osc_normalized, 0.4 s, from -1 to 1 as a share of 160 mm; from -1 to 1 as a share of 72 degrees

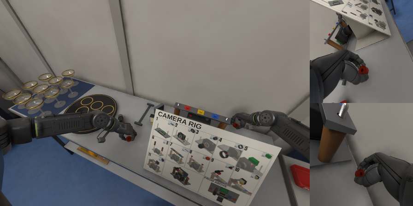R 602 -399 850, 0 0 -100, 95 31 0, 20, tips 13 23 104, 19 55 105, 5 57 105, -8 35 48, -18 34 43. L 456 182 845, 3 0 -100, -26 97 -1, 21, tips 13 -23 104, 20 -55 105, 5 -56 105, -8 -34 48, -18 -34 43. Base. Camera 136 9 1433, 71 8 -70, 11 -99 0

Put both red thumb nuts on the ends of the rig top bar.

[-0.025, 0.047, 0.328, -0.016, -0.128, -0.001, 0.88, 0.001, 0.014, -0.006, -0.001, -0.007, -0.002, 0.000, -0.006, -0.002, -0.003, 0.007, -0.006, 0.000, 0.000, 0.000, 0.403, -0.172, 0.350, -0.032, -0.101, 0.171, 0.86, 0.000, 0.000, 0.000, 0.000, 0.000, 0.000, 0.000, 0.000, 0.000, -0.006, -0.005, -0.005, -0.001, -0.006, -0.006, 0.000, 0.000, 0.000]
